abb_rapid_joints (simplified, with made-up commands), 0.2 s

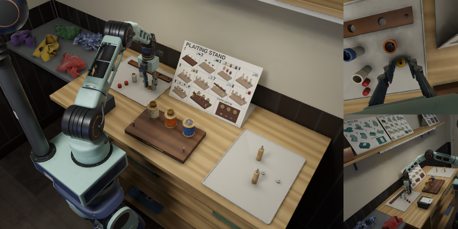R joints -20 62 1 67 -1 51 18, 613 228 31, 0 0 -100, 7 -100 0, 40. Torso joints 442. Base. Camera -352 -660 1103, 56 43 -71, 60 -80 -1
MoveAbsJ [-20.4,61.9,1.5,67.4,-1.2,50.8,18.0], v10, fine, tool0;
g_MoveTo 40.3;
Set_torso [442.4];
Set_base [0.0,0.0,0.0];

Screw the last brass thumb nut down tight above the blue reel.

MoveAbsJ [-20.4,62.1,1.4,67.6,-1.2,50.4,18.0], v20, fine, tool0;
